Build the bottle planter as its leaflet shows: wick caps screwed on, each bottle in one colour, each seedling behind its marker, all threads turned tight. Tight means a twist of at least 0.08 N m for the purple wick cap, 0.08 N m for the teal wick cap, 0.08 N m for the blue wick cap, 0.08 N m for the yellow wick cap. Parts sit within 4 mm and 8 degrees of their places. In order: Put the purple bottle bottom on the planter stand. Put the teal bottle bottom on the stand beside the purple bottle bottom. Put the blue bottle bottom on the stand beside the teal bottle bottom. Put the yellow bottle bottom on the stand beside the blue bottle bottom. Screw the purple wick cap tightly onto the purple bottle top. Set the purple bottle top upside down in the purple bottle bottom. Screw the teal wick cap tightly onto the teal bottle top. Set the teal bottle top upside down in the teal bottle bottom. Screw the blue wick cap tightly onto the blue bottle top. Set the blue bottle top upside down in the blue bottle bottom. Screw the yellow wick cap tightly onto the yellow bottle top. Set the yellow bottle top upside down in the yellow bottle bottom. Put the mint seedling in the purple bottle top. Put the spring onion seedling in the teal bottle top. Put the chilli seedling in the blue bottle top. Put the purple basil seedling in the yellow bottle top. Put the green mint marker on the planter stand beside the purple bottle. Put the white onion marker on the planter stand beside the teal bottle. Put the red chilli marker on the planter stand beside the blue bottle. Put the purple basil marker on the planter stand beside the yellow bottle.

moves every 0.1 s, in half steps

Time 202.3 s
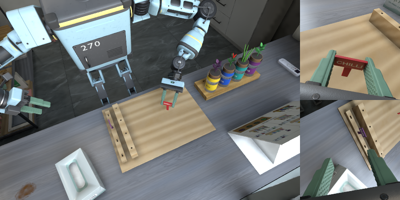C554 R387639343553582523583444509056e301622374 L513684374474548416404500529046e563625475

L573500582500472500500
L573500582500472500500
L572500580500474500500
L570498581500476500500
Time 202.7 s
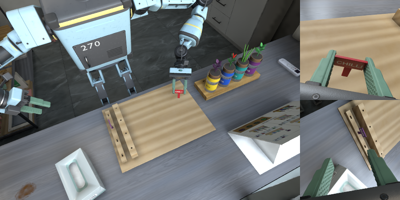C554 R387639344552582523583444509056e301622374 L527684390490548413401500511046e562617496

L571498583500476500500
L571498583500474500500
L571498583501474502500
L571498583501476502500
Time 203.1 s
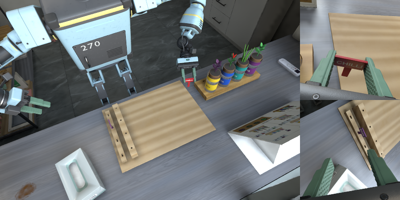C554 R387639343552582523583444509056e301622374 L543683408507548413400500492046e558603508

L574500584502476499500
L582498573502476499500
L590494562501478502500
L597490549503478501500e480470526
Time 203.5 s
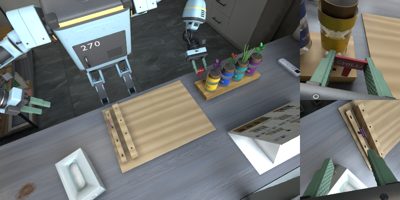C554 R387639343552582523583444509056e301622374 L563682426523549416404500473046e554592515

L603486540503480501500
L601494527503482501500
L593504516502486499500
L568512501502490499500
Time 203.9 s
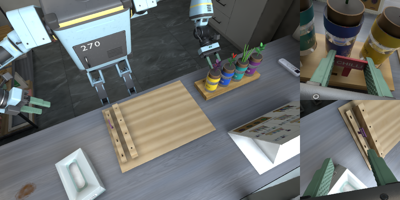C554 R387639343552582523583444509056e301622374 L584681431533550420408500462046e552590517

L543516496
L519512497
L504504500500498500500
L500500500
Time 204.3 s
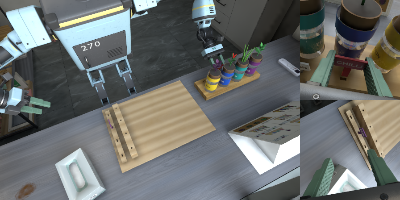C554 R387639343552582523583445509056e301622374 L588683430535551421408500460046e553593516

hold
L500502500500500500504
L499512503501500502500
L498520505504500503500
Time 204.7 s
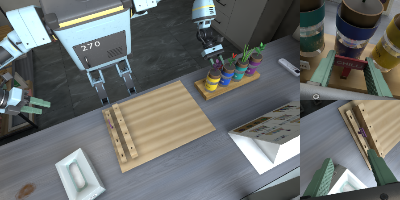C554 R387639343552582523583444509056e301622374 L588685431534552422408500460045e554593515

L499518503
L501514497
L502512495
L501510497
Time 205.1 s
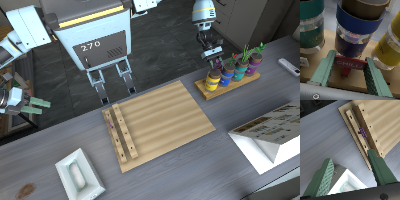C554 R387639343552582523583444509056e301622374 L588688430534553422408500460045e555595514

L500510500
L499510503
L500506500
hold
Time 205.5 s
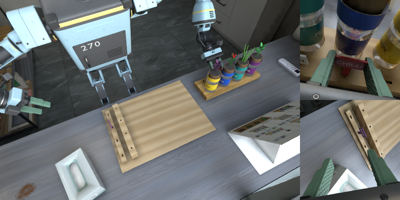C554 R387639343552582523583444509056e301622374 L588690430534553422408500460045e555596513

L500500500
hold
L500502500
L500510500
L500518500
L500520500
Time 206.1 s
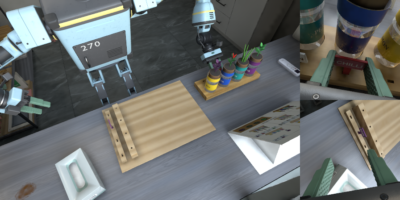C554 R387639343552582523583444509056e301622374 L588692430534553422408500460045e556598512

L500518500500500500511
L500512500
hold
hold
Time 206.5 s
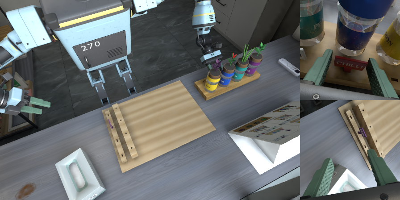C554 R387639343552582523583444509056e301622374 L588694430534552422408500460056e557600511

hold
hold
hold
L493488517
